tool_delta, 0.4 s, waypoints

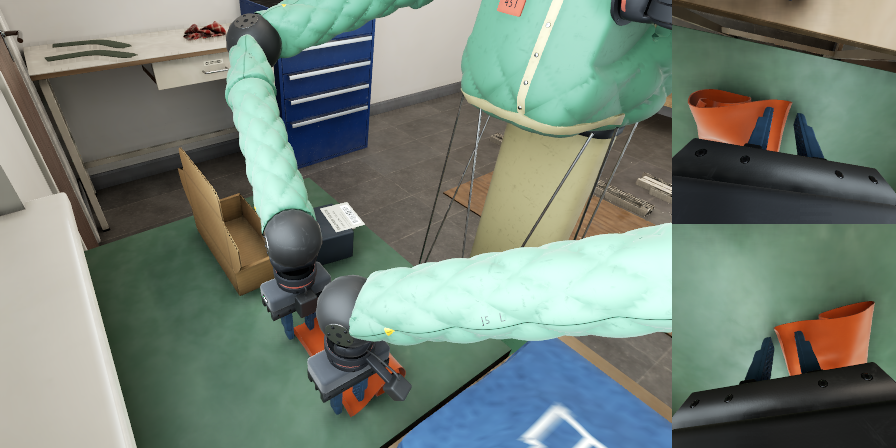R -60 600 470, 0 100 -1, 85 0 52, 30. L 24 602 334, 1 100 0, -85 0 -52, 30. Base. Camera 1374, 1 61 79, 100 -1 0

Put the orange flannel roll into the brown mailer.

R537536440499470498514 L470474460500500500560 B500500500
